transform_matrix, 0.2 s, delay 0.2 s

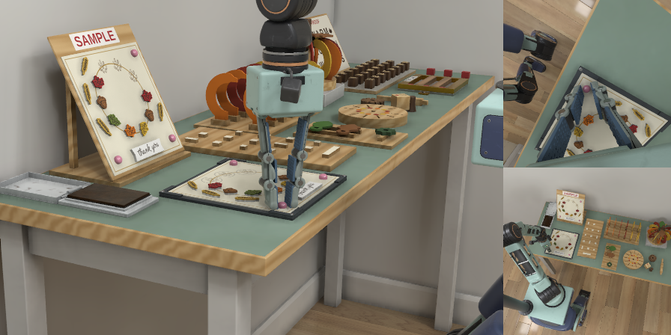R 359 178 27, 0 0 -100, 70 71 0, 21. Base. Camera -104 1221 401, 42 -86 -28, -90 -45 2
matrix: -0.709 0.705 -0.003 0.359 0.705 0.709 0.004 0.178 0.005 0.001 -1.000 0.027; gripper: 0.021
base: 0.000 0.000 0.000

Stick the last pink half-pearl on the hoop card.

matrix: -0.709 0.705 -0.004 0.358 0.705 0.709 0.004 0.177 0.006 0.000 -1.000 0.038
